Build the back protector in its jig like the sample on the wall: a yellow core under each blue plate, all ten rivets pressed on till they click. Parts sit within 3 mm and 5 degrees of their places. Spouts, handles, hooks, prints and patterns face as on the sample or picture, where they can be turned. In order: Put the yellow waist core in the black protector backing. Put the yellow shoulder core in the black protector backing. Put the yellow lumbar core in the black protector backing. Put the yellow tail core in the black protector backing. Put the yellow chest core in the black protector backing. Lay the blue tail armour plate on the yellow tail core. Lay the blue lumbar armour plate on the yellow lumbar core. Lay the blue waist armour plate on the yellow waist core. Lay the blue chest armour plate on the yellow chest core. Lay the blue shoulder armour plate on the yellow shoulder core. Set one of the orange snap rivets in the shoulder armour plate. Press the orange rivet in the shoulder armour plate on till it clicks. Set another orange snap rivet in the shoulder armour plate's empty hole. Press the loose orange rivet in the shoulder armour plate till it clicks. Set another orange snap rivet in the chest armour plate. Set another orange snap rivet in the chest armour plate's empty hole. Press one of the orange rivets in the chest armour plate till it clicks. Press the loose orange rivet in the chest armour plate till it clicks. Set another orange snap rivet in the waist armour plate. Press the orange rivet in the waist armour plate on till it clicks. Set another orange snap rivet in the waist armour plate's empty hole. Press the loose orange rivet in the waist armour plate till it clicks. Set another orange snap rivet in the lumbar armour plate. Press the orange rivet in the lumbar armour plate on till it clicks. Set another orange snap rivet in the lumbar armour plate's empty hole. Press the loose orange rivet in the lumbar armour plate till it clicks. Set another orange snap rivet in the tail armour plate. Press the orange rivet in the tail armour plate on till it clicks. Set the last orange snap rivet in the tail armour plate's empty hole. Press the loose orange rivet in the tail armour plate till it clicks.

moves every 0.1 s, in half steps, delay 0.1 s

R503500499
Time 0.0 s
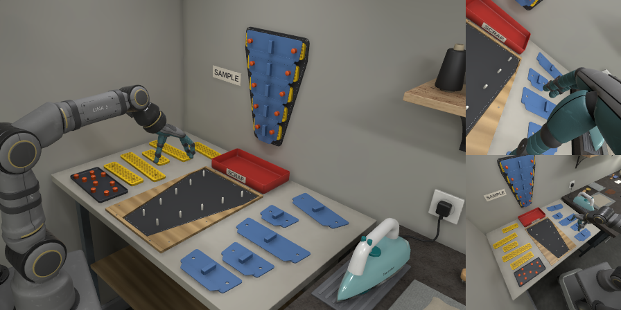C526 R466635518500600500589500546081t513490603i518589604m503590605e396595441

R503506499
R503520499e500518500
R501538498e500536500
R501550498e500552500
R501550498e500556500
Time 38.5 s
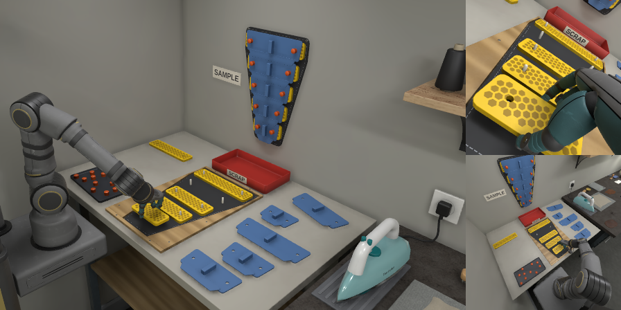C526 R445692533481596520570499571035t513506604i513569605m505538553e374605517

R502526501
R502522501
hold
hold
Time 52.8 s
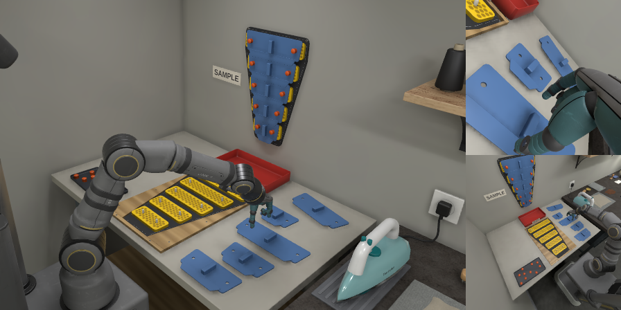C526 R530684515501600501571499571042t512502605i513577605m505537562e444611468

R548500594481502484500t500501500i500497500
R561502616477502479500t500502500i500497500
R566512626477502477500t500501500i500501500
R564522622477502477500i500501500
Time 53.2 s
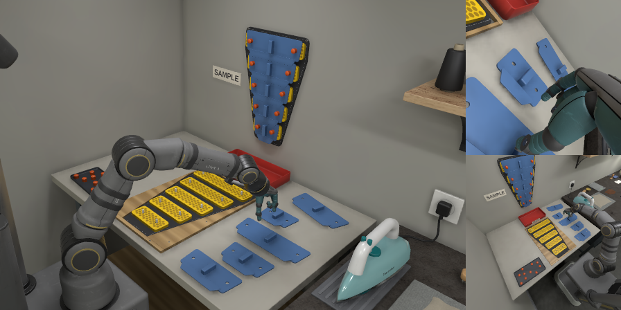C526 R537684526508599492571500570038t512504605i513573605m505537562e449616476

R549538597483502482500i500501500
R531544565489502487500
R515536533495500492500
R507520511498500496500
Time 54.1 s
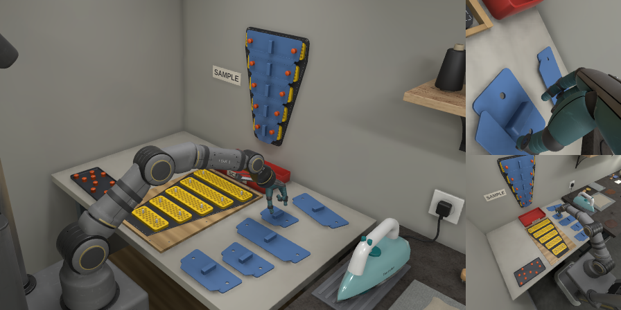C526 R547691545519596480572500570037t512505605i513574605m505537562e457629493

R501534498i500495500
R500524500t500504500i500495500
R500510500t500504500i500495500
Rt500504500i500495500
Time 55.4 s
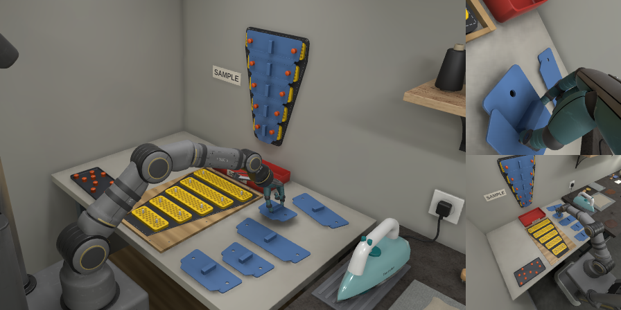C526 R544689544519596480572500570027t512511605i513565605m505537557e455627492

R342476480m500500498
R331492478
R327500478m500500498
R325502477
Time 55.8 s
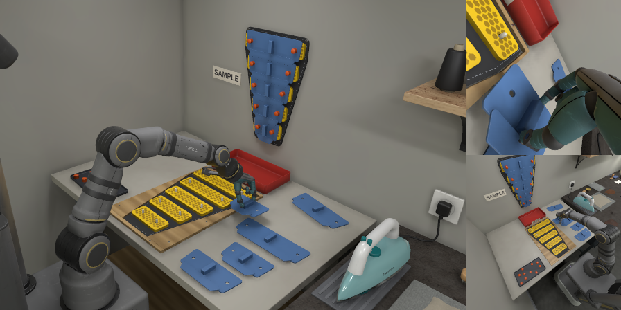C526 R518685542520596481571499570027t512511605i513565605m505537555e437613486

R325502477
R327502478
R326502479
R327500480499498502500t501510499m500501499
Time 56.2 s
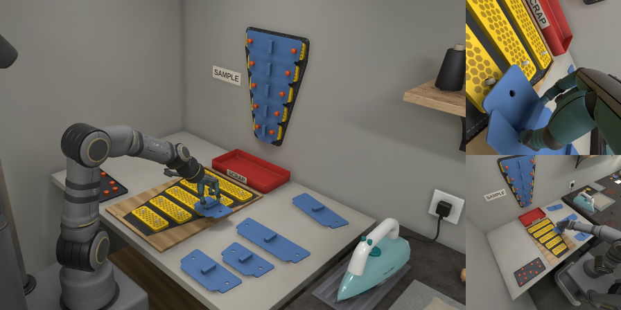C526 R489685538520596481571499570027t512511605i513565605m505537554e423606472

R329500479
R331500478
R337500479
R361504482
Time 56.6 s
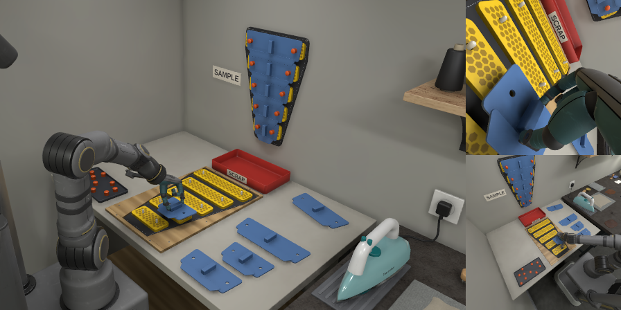C526 R461685535520596481570499571028t513511605i513565605m505538553e419605456

R393508487
R437508492
hold
hold
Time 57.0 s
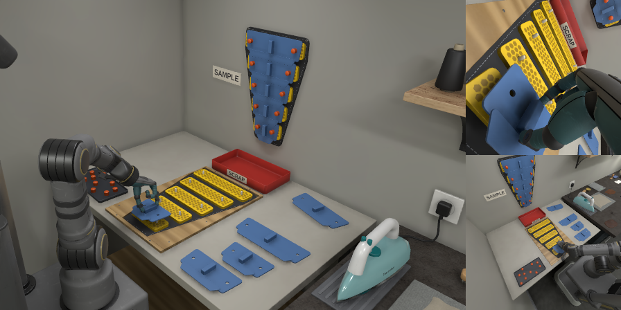C526 R444686533520596481570500571028t513511605i513565605m505538553e418606451

R500500500
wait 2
R501506498
R501514498
R501520498
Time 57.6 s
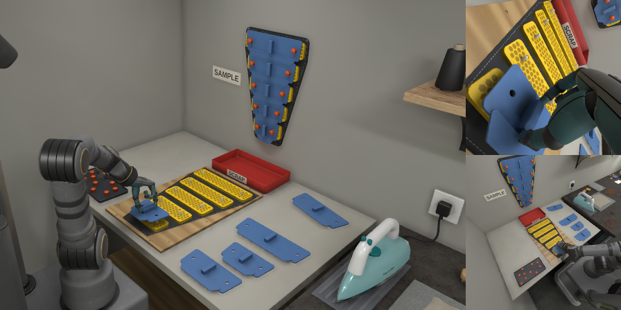C526 R443687533519596481570500571028t513511605i513565605m505538553e418606451

R502522501
R502524501
R502524501
hold
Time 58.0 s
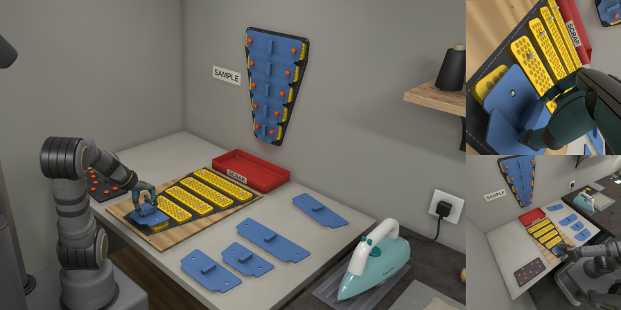C526 R443691533519596481570500571028t513511605i513565605m505538553e417605453

R503508499
R503502499
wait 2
Rt501508499i501492499
Rt500503500i500497500
R502498501t500499500i500501500
Rt500499500i500501500
R503496499t500498500i500502500
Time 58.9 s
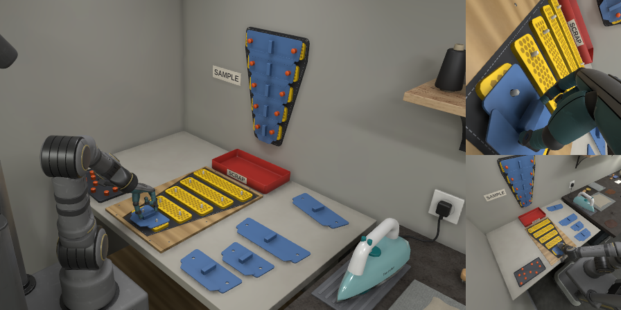C526 R443692533519596481570500571030t513510605i513567606m505538553e417605454

R504492498t500498500i500502500
R516478493t500495500i500506500m500500501
R534464486502500501500i500506500m500499505
R573464472504500505500t500497500m500500505
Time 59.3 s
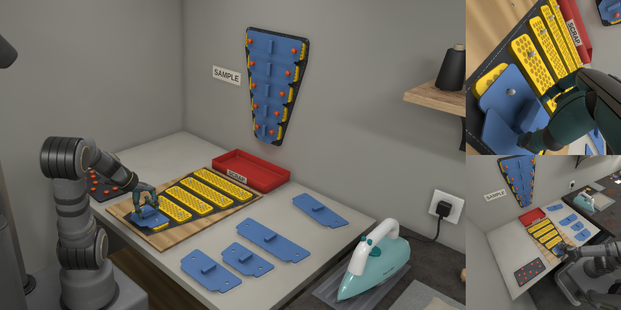C526 R444690532519596481570500571035t512507605i513571606m505538553e417605453

R610472457508500507500m500500505
R637484442508500510500m500500505e507514441
R649488435510500511500
R650492429510498511500m500499503
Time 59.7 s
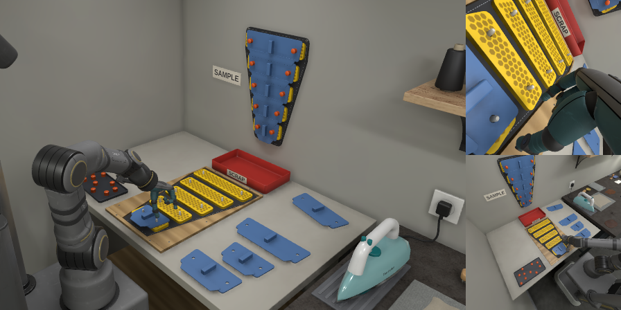C526 R461686525515598485570500571038t512505605i513574606m505537560e418607444

R648494425511498509500
R646496420511500509500e531512472
R644498416511500509500e546516470
R641502412511500509500e562524463
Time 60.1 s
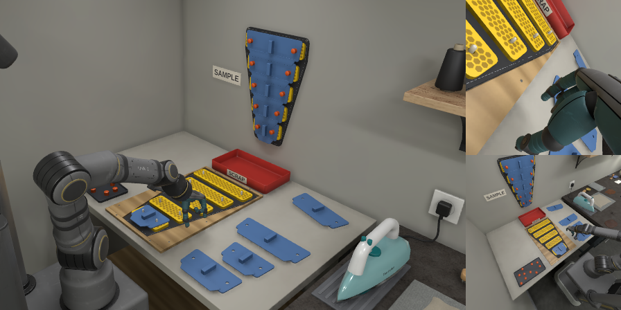C526 R485685513509599491570500572038t513505605i513574606m505536562e421609438

R639506409509498508500e572534454
R634510405508498510500e580546445
R626518407507498509500e581558443
R601530425505500508500
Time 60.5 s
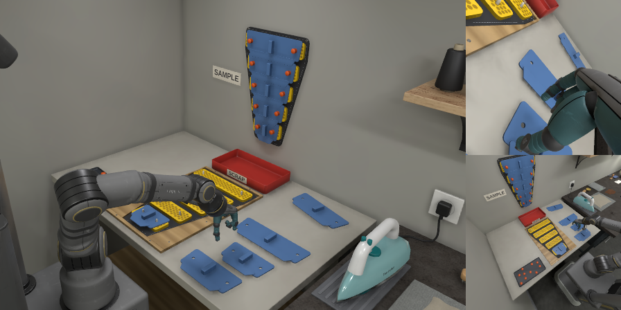C526 R507685498503600497569500572038t513505605i513574606m505536562e432614431

R571538447504500505500
R538530472
hold
hold
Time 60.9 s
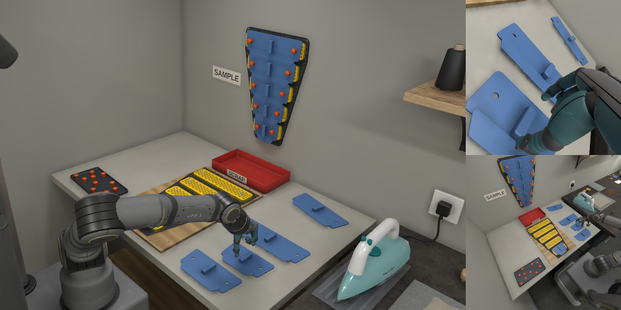C526 R519691489500600500569500573038t513505605i513574606m505536562e442622424

hold
hold
R502516501t500504500i500496500
R502532501499502502500
R502536501t500504500
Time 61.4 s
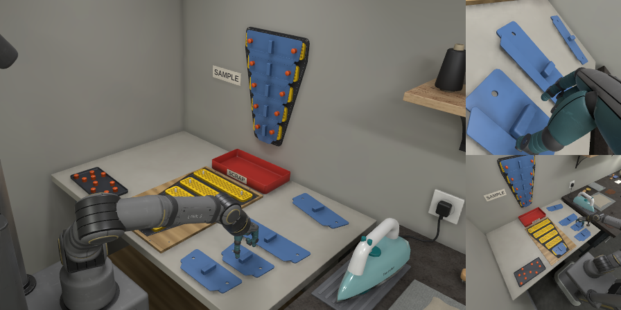C526 R519691489501600500569500572037t513505605i513573606m505536562e442623424

R501526503t500503500i500496500
R501512503500500500500t500503500i500496500
Rt500504500i500496500
Rt500504500i500495500
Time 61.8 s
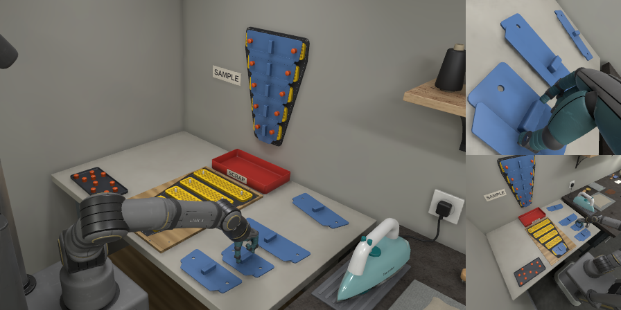C526 R519696489500600499570501572030t513510605i513568606m505536562e444623425

Rt500501500i500498500
R502496501t500505499i500494499m500500499
R502490501t501509499i501491499m500500497
R499474502
R494456506t501511499i501490499m500500497
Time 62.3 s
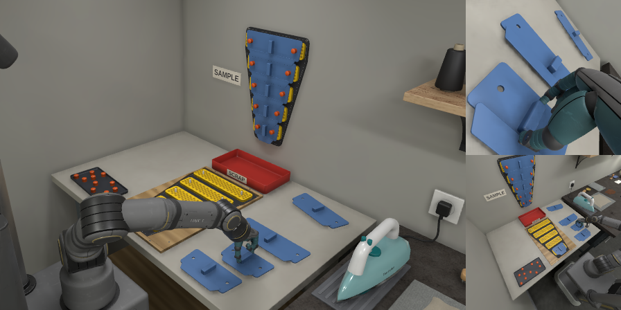C526 R519696489500600500569500572028t513511604i513565605m505536561e444623425

R469444528t500511499m500500497
R440442557
R409458585m500500497
R392476603
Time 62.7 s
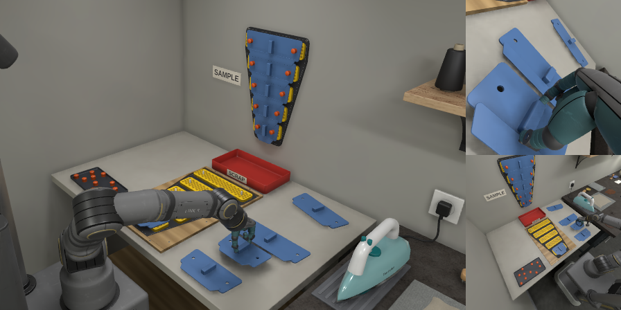C526 R515688493500600500569500572027t513511604i513565606m505537557e439620426

R383494609e449454558
R379500612t501510499i501489498m500500498e452460560
R379502612e455466559
R379500612502502501500e458470561
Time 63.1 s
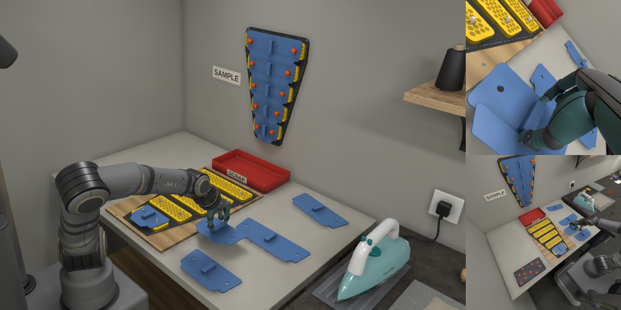C526 R497685510500600499570500572027t512511604i513565606m505537555e430611436

R379500612i501490499m500501499e466476561
R379500612e472480562
R380502610e478484564
R385502606e481488566
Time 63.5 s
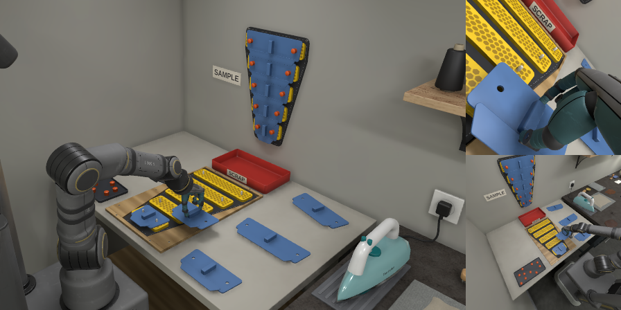C526 R477685529500600499570500571027t513511605i513565606m505537553e424607446

R403504588
R427508568
R457506540
hold
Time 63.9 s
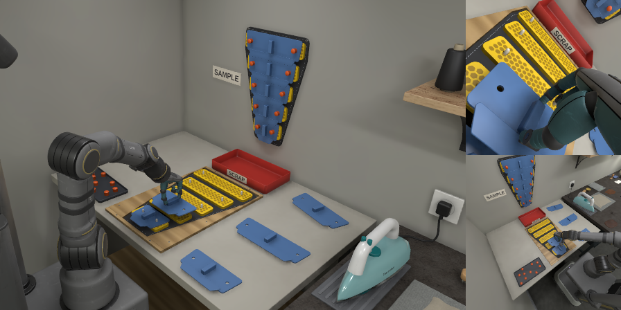C526 R460686545500600499570500571027t513511605i513565606m505537553e421605457

hold
hold
hold
hold
hold
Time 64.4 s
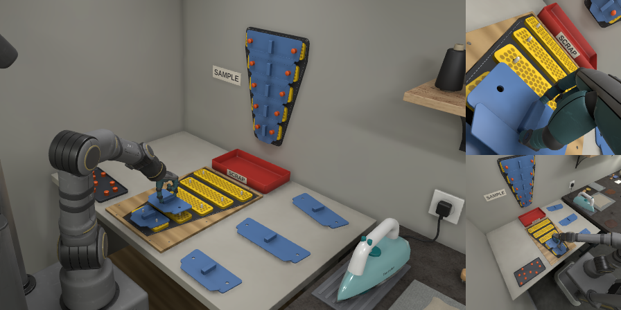C526 R457686547500600500570500571027t513511605i513565606m505537553e421605459

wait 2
R504506500500502500500
R505514499
R504522500
R503524499
R500524500
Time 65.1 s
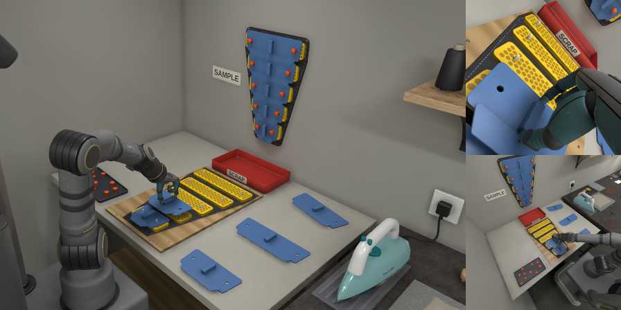C526 R458688547500600500571500571027t513511605i513565606m505537553e421605460

R501524498
hold
hold
hold
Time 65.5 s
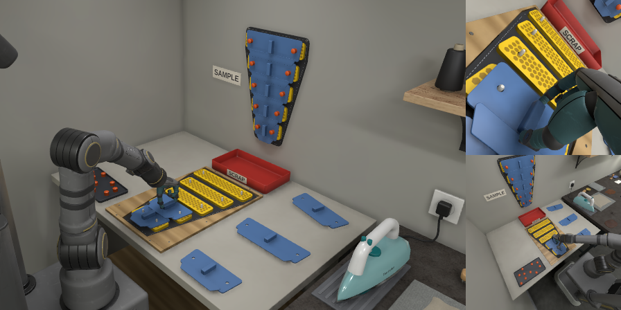C526 R458692547500600500571500571027t513511605i513565606m505537553e420605462

hold
hold
R502500501
Re491500507
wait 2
Re488500504
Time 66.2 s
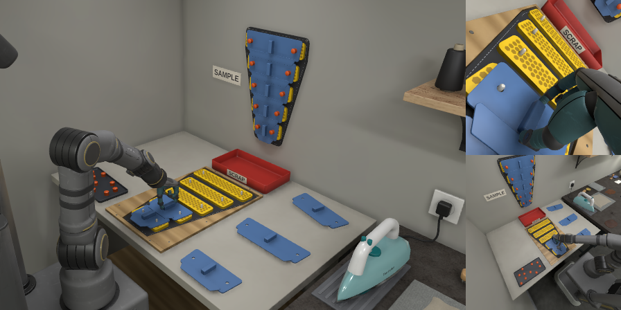C526 R458692547500600500571500571027t513511605i513565606m505537553e419605463

hold
hold
Re487500506
Rt501506499i500494499
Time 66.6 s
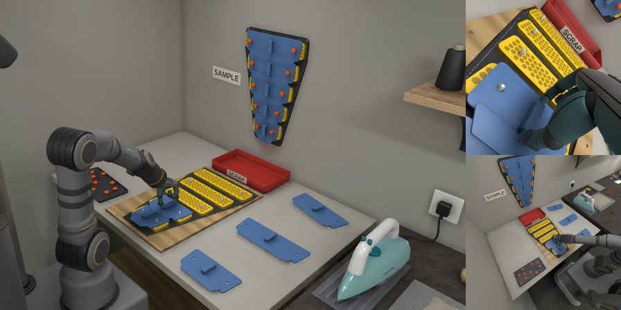C526 R458692547500600500571500571027t513511605i513565606m505537553e418605463

Rt500501500i500499500
R503498499t500499500i500501500
Rt500499500i500501500
R503496499t500498500i500502500
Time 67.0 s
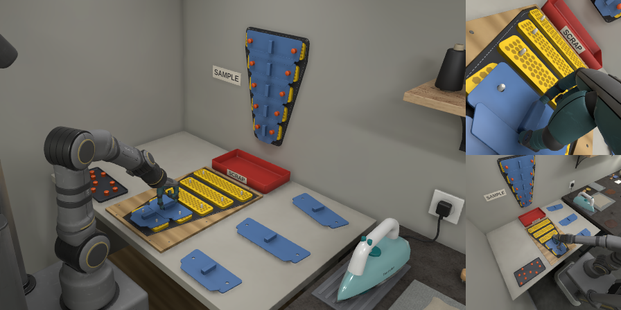C526 R458692547500600500571500571029t513510604i513566606m505537553e416605464

R502496501t500497500i500503500
R505488496t500494500i500507500m500499503
R513472482t500496500m500500505
R532460459t500498500m500500505
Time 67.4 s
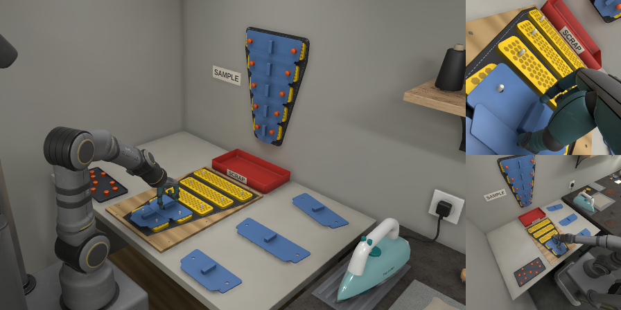C526 R458692547500600500571500571034t513507605i513570606m505537554e416605464

R557464420i500501500m500500505
R579474389m500500504
R590486365m500500503e475512429
R591490356m500500502
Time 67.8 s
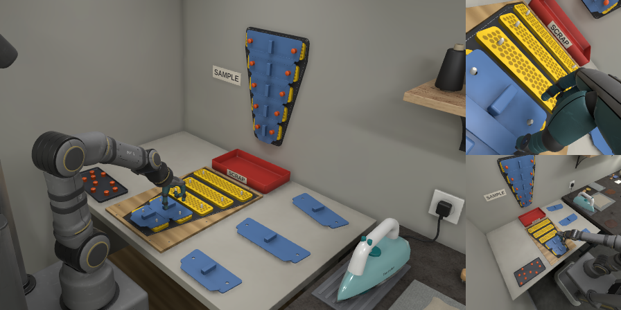C526 R465686536500600500571500571038t513505604i513574606m505537560e413605455

R589494353
R581498350
R576504347
R569508343
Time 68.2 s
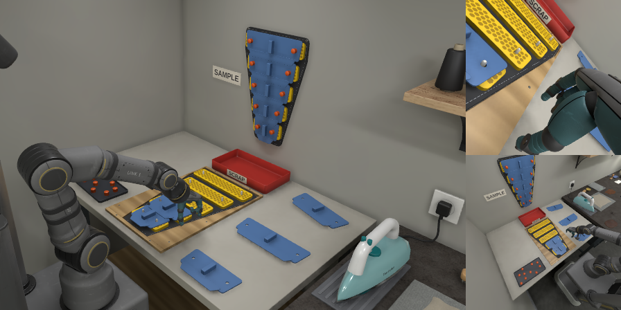C526 R480685512500600501571500571038t513505604i513574606m505537562e410608443

R564512343
R554518355
R543530386
R529534421
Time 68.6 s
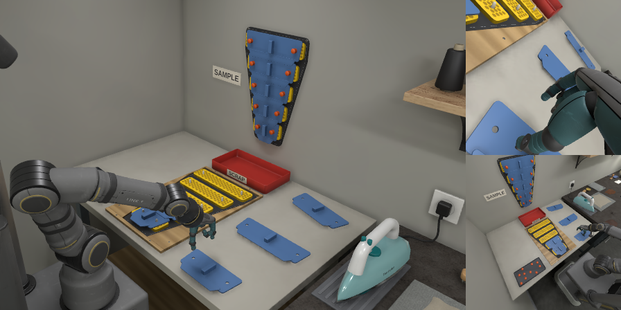C526 R490686487500600501571499571038t513505604i513574606m505537562e409612432

R516526458
hold
hold
hold
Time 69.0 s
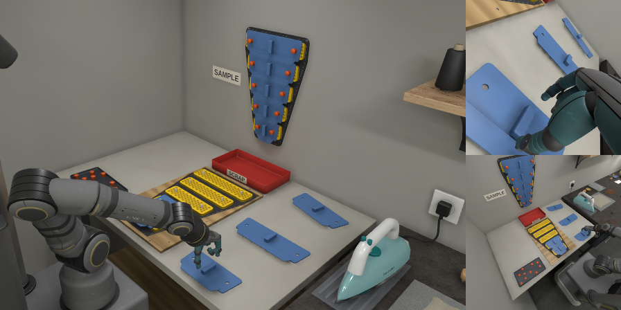C526 R493691477500600501571500571038t513505604i513574606m505537562e410614429

hold
hold
hold
R501500503
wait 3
R503520502500498500500t500501500
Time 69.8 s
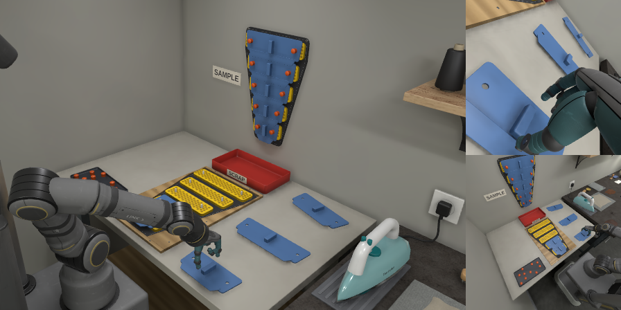C526 R493691477500600500571500571038t513505604i513574606m505537562e410613429

R503536502t500505500i500496500
R503538502
R502526501t500504500
Rt500504500i500496500
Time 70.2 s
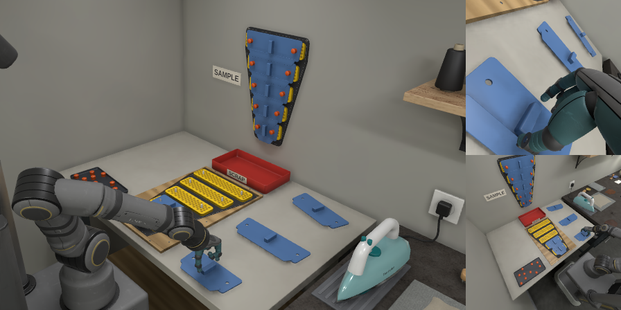C526 R493695477500600500570500571033t513508605i513571606m505537562e413613429

Rt500504500i500496500
Rt500504500i500496500
Rt500499500i500500499
R502496501t500503500i500496500
R502490501t500508499i500492499m500500497
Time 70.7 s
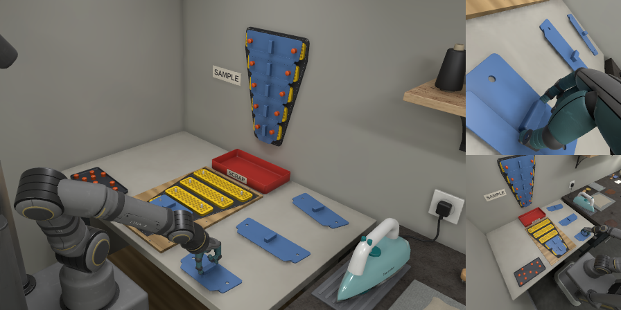C526 R493696477500600500570500571029t513511605i513568605m505537562e413613429

R502474501t501510499i501491499
R498456511t501511499i501490499
R489444545i501490499m500500497
R479442585
